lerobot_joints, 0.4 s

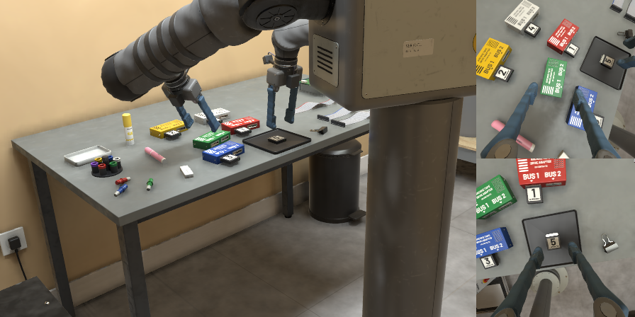R joints 75 2 -95 55 100 -82 55, 639 41 791, 14 7 -99, 42 -91 0, 55. L joints 51 42 -56 73 96 -70 -8, 674 269 800, 33 -38 -86, -72 -69 2, 78. Camera -797 491 1284, 91 -20 -37, -24 -97 -6
{"right_j1.pos": 75.0, "right_j2.pos": 1.9, "right_j3.pos": -95.3, "right_j4.pos": 55.1, "right_j5.pos": 99.6, "right_j6.pos": -81.8, "right_j7.pos": 54.8, "right_grip.pos": 44, "left_j1.pos": 51.2, "left_j2.pos": 42.3, "left_j3.pos": -56.3, "left_j4.pos": 73.2, "left_j5.pos": 95.9, "left_j6.pos": -70.2, "left_j7.pos": -7.7, "left_grip.pos": 63}

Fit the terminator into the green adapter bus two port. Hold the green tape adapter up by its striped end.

{"right_j1.pos": 73.5, "right_j2.pos": 0.4, "right_j3.pos": -95.2, "right_j4.pos": 52.6, "right_j5.pos": 97.2, "right_j6.pos": -79.3, "right_j7.pos": 52.8, "right_grip.pos": 44, "left_j1.pos": 50.4, "left_j2.pos": 40.5, "left_j3.pos": -55.5, "left_j4.pos": 69.8, "left_j5.pos": 95.8, "left_j6.pos": -67.9, "left_j7.pos": -13.9, "left_grip.pos": 63}
